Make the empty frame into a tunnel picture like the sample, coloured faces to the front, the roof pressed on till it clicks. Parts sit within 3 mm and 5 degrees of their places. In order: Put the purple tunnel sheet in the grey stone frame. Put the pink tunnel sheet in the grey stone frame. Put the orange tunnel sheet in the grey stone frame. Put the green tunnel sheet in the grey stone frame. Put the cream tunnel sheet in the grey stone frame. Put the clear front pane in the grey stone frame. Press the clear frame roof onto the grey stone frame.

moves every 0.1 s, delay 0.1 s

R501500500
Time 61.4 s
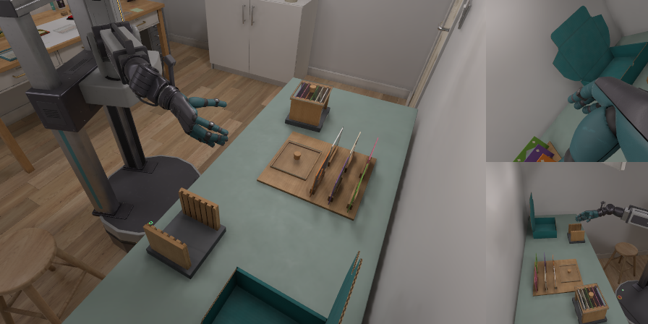C543 R487608405595530512509513401093t515490622i521603619m504605623r487605619l472601598e424596448

B503500495
B510500482
B519500465
B527500450
B533499439
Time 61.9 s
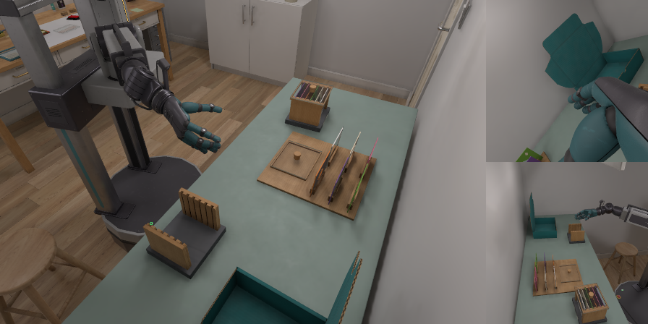C543 R481608393595530503499513401093t515490622i521603619m504605623r487605619l472601598e423596442

B536498433
B536498433
B533499439
B527500450
B519500466
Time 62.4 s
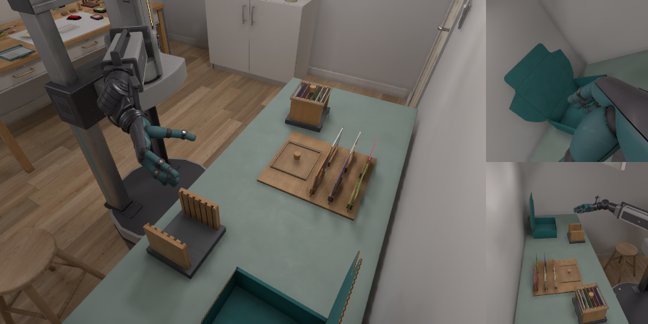C543 R463609366594530483478513403093t515490622i521603619m504605623r487605619l472601598e416596427

B509500483
hold
hold
hold
hold
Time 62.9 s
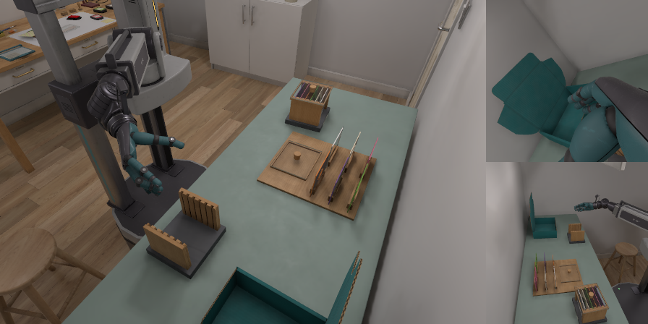C543 R459608363593530480475513404093t515490622i521603619m504605623r487605619l472602598e415596425

hold
Rr500499500
Ri501500500m501500500r500485503l500495503
Ri502500500r500456498l502473507
Rm502500500r503435474l506447497
Rr504444459l509441476
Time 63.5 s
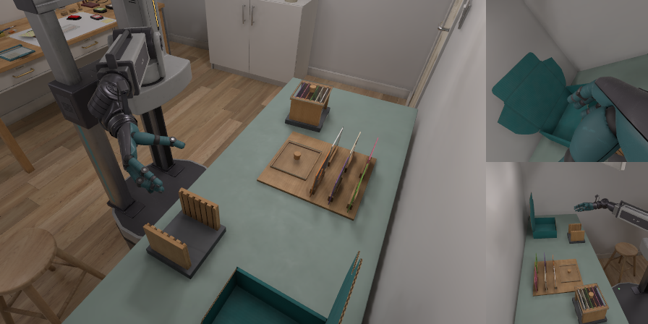C543 R459608363593530480475513404093t515490622i523603619m505605623r487576622l472586605e415596425

Ri501500500r503470466l507460470
Rr502491479l504483476
Rr500498493l502496491
R502500500t500502500i500499500m500499500r500499495l502497493
R508501502499498502500t500505500i500496501m500495500
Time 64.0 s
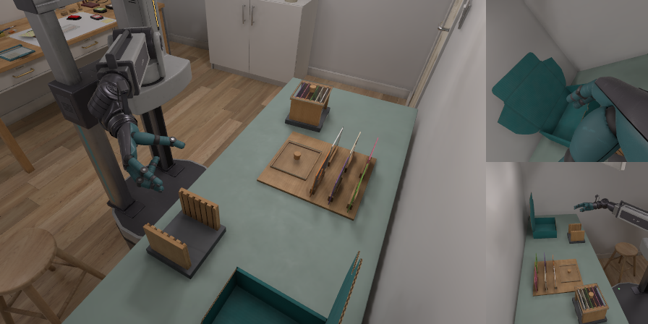C543 R459608363593530480475513404093t515490622i524603619m506605623r491532580l480534575e415596425

R516503505498496505500t500508500i500493502m500492500l502499496
R527505508497493509500t500510500i500491503m500490500
R538506512496490512500t500511500i500491503m500489500
R548508516494487516500t500511500i500491502m500489500
R556509519493485518500t500511500i500491501m500489500
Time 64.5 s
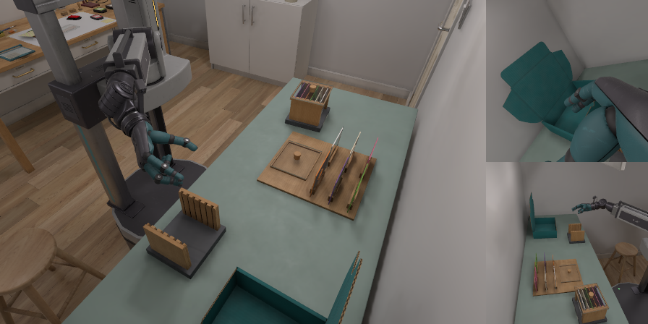C543 R475612369589545490488503401071t515505622i524591623m506591623r491532579l482532570e426595425

R560510520492484519500t500509500i500490501m500489500
R561510521492483519500t500507500i500490500m500488500
R561510521491483518500t500505500i500490500m500488500
R561510521491482518500t500505500i500492500m500489500
R561511521491482518500t500506500i500492500m500489500
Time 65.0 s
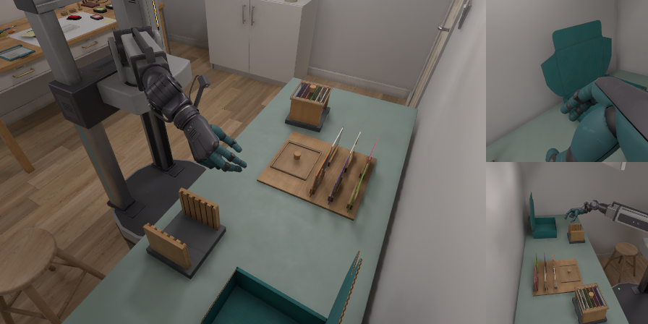C543 R502617379572570504516490402045t515515622i524577623m506574623r491532579l482532570e451591426

R561511522490483518500t500507500i500491500m500495500
R561512522490483517500t500507500i500492500m500494500
R561512522490482517500t500508500i500492500
R561514522490482517500t500509500
R560515522490483516500t500505500
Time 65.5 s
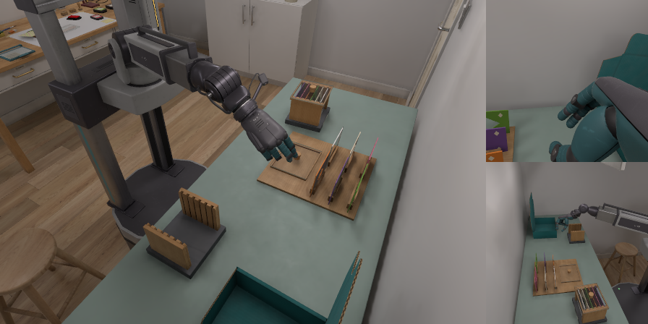C543 R533624391543590508550484415024t515525622i524565623m506564623r491532579l482532570e483589428

R559518522490484516500t500505500
R558520522489484517500t500505498i500497499m500497499r500500499
R557524522489484517500t500503500i500499500m500499500
R554528520490484517500i500501500
R543530516492487515500
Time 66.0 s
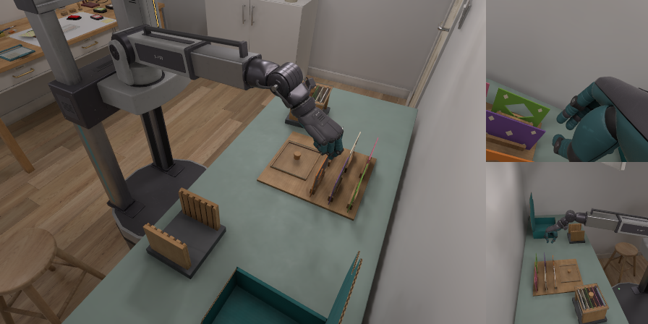C543 R565637403508600496579491439015t515532622i524562623m506562623r491532578l482532570e517592434

R530529511494490512500
R517524506496493509500
R508517503498496506500
R502510501499498503500
hold
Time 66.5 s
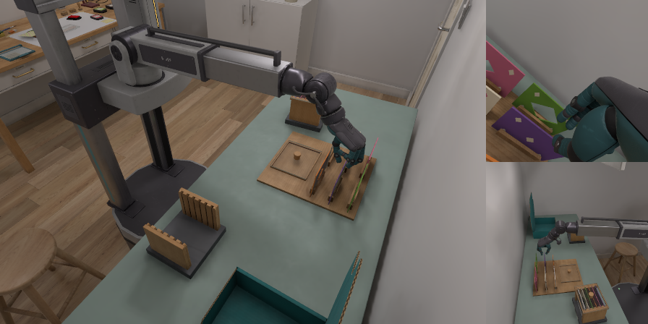C543 R574648407494599490586500449016t515532622i524564623m506563623r491532578l482532570e530599436

hold
hold
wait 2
R500500498
hold
hold
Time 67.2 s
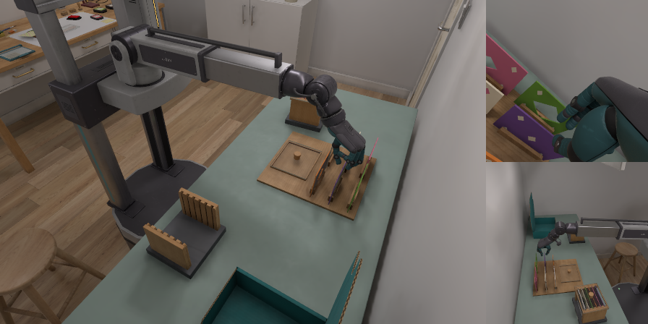C543 R574649406494599490586500449016t515532622i524564623m506563623r491532578l482532570e530599436

hold
R502507501
R504514502500499500500
R503516501
R501513500
hold
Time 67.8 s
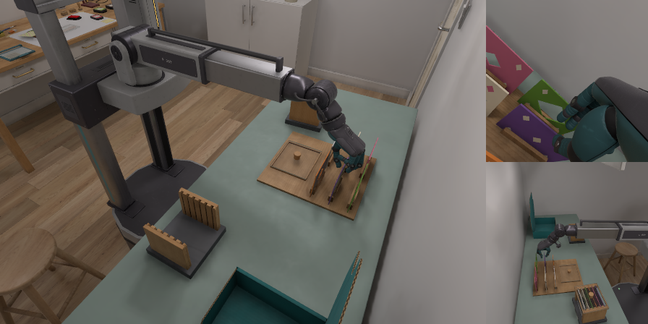C543 R575654407494599490587500450016t515532622i524563623m506563623r491532578l482532570e531604436

R500502500
hold
hold
R500504499t500502500i500497500m500498500
R500508499t500506500i500494499m500495500
R500507499i500494499m500495500
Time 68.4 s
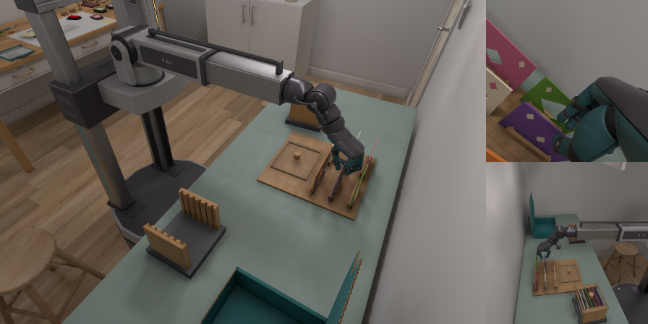C543 R575657407494599490587500450011t515534622i524561623m506561623r491532578l482532570e531606436

Rt500506500i500495499m500495500
Rt500505500i500495499m500495500
Rt500505500i500495499m500495500
Rt500502499i500499500m500499500
R500500499t502518491i498493498m500492495r500499497l501500499
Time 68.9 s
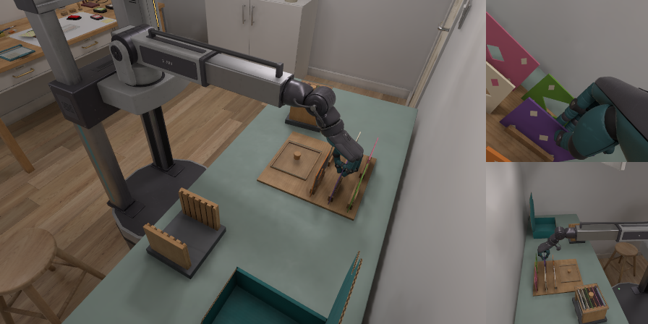C543 R575657407494599490587500450000t516540622i524554621m506554623r491531578l482532570e531607436

Rt505534479i496485494m499484490r501499496l501499496
Rt507542469i495478490m498478485l502499496
Rm498479486r500499496l502499496
Ri495478489m498478486r500499496l502500496
Rt508541470r500499496l501499496
Rr500499496l501499496
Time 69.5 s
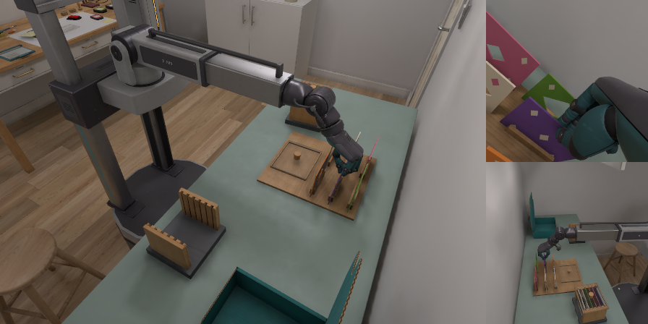C543 R575657407494599490587500450000t515542621i524553621m506553622r492530572l483531563e531607436

Ri495479490r500499496l501499496
Rr500499496
Rr500499496l501499506
Rl501500506
Rr500500498l501500507
Rl502500506
Rt507541470l502500506
Rl502500506
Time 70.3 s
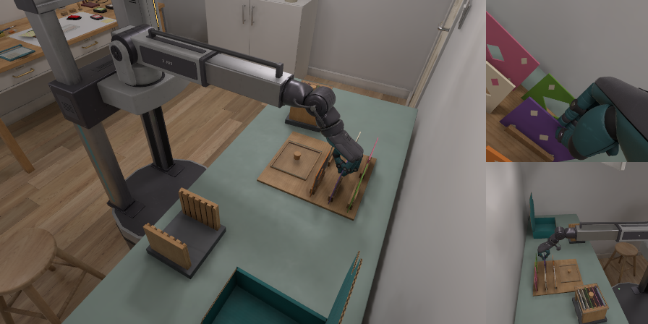C543 R575657407494599490587500450000t516542621i523553621m506553622r493529570l483528566e531607436

hold
hold
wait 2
R500496499
R500491499
R500482499
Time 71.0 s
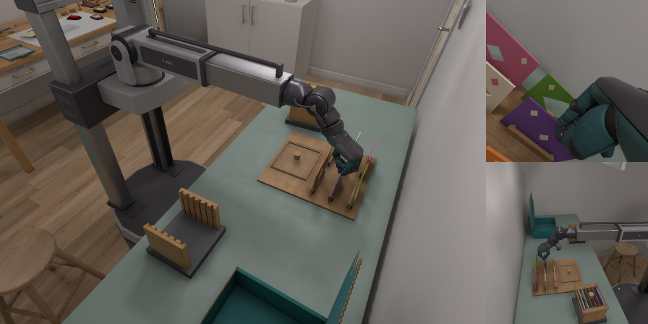C543 R575656407494599490587500450000t515542621i523553621m506553622r493529567l483528570e531606436

R499475499
R495464498
R490455496499500498500
R481454492495500492500
R471459488491500485500
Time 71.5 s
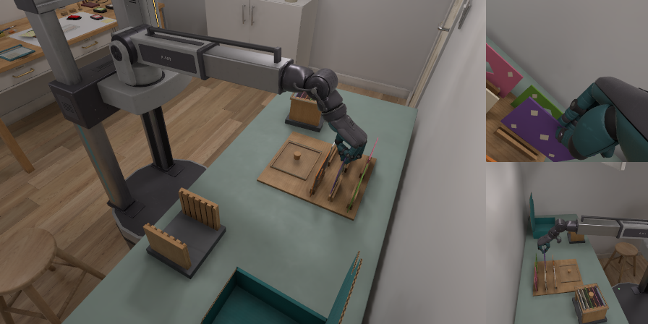C543 R572639406497599488587497450000t515542621i523553621m506553622r493529567l483528570e525591436

R462468484488500481500
R456476482487500480500
R453484480488501481500
R451489478490501484500
R451494477492501488500
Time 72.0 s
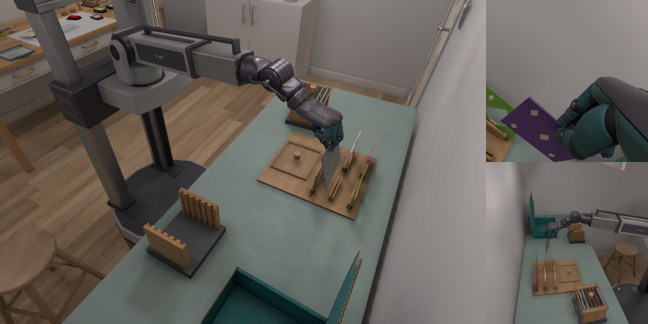C543 R552624397528591468579460454000t515542621i523553621m506553622r493529567l483528570e492593438

R451498477494501491500
R453500477496501495500
R453501477497501498500
R453501477499501501500
R454501477500501503500
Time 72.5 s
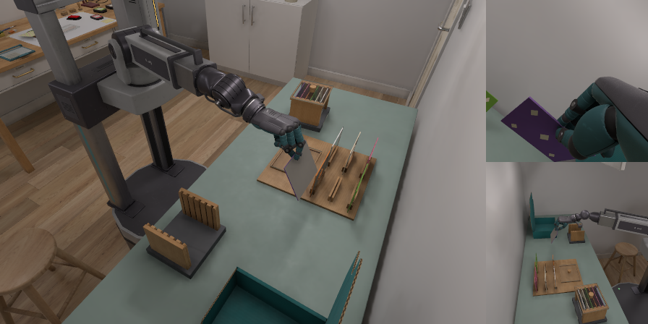C543 R527623385537584460574447458000t515542621i523553621m506553622r493529567l483528570e468597432

R455500476502501506500
R455500476504501509500
R455499476505501511500
R456499476506501513500
R456499476507501515500
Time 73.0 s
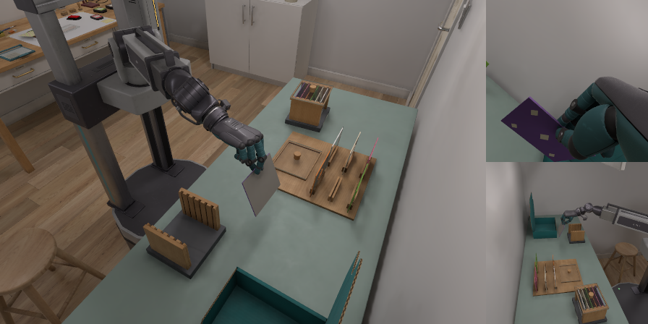C543 R502623373525590465579460454000t515542621i523553621m506553622r493529567l483528570e453591420

R456499476507501516500
R456500476508501517500
R458501476509501518500
R464502479508501516500
R473502484506500512500
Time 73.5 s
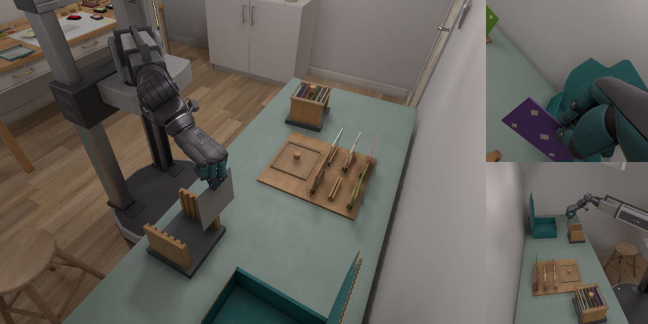C543 R478623361498598478586490450000t515542621i523553621m506553622r493529567l483528570e444581404

R483503490503500507500
R490505494
hold
hold
hold
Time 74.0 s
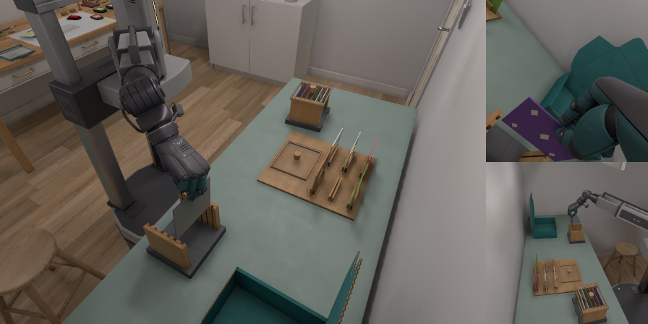C543 R471625357490598482586499450000t515542621i523553621m506553622r493529567l483528570e442580400

hold
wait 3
R503502502500499499500
R504504504500498498500
R503504503
R501504501
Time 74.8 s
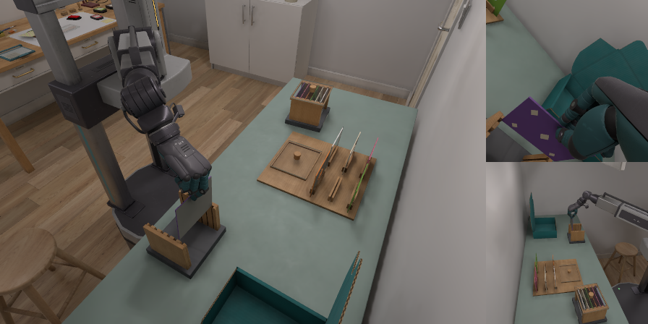C543 R472626358492598481587498451000t515542621i523553621m506553622r493529567l483528570e442582401

R501505500
R501507500
R502506501
R502506503
R502507502
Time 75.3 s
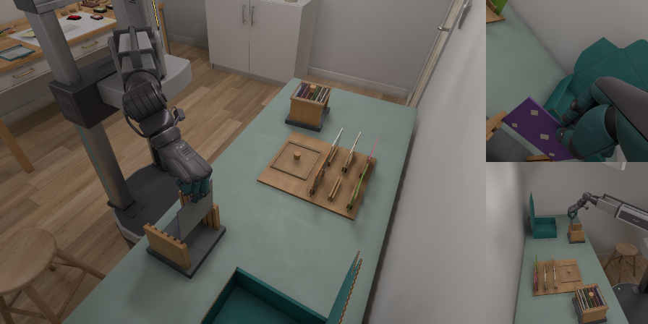C543 R472630359492598482587498451000t515542621i523553621m506553622r493529567l483528570e442584402

R501509499501500500500
R498512494505500497500
R496513491508500495500
R497509493
R499504497502500499500
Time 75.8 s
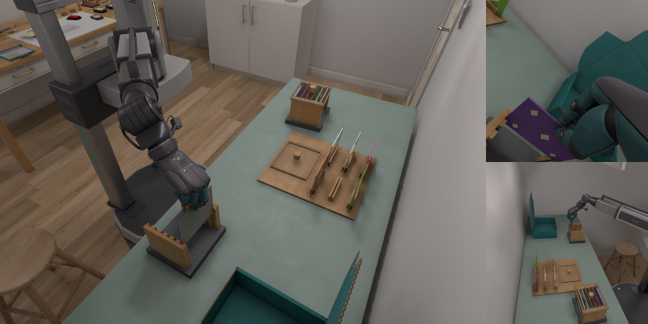C543 R471635357496599489587498451000t515542621i523553621m506553622r493529567l483528570e439588396

hold
hold
R500512500498500497500
R499526501496500493500
R498536501494500488500
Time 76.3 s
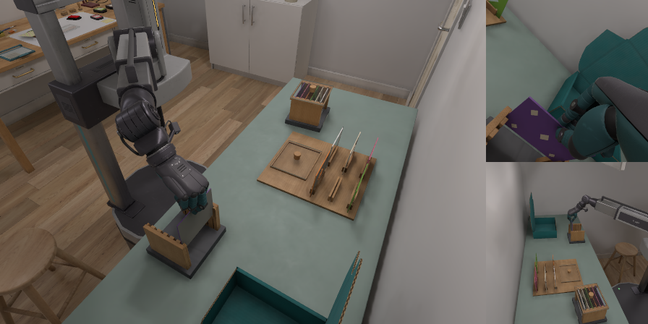C543 R471642357503599486587490451000t515542621i523553621m506553622r493529567l483528570e437594397

R499538501492500485500
R498531502490500484500
R498522502490500485500
R498513501494500490500
R500507499
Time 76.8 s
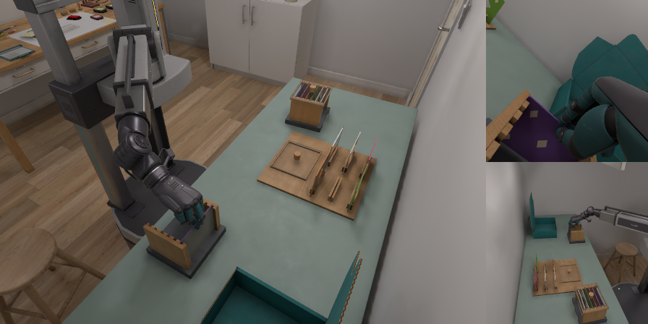C543 R470654357525593473582464455000t515543621i523554621m507554623r493529567l483528570e427615404

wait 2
R502501500
hold
R501501500500500499500t505532480i497483493m498482490l501500501
R501500500499500498500t501512495i499494498m499494497l500500501
R500500500498500496500t500499500i501500500m500501500l501500500
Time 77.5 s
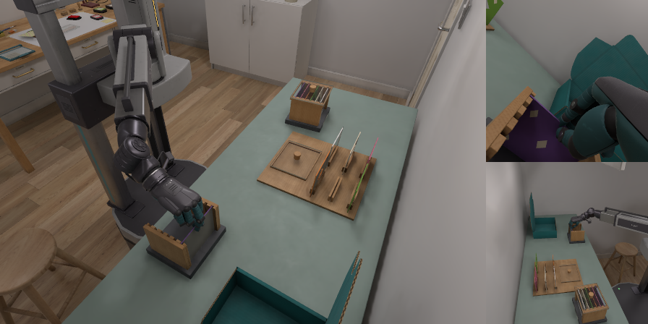C543 R470654357526593473582464454000t515543621i520555621m506554623r493529567l483528571e427616404

R500501500497500495500i503500500l500500499
R499501500497500496500t501499500i501500500m500500499
Rm500500499
R500500500t500498499i500502500m500502499
R501500500500500499500t500496499i499502500m500503499
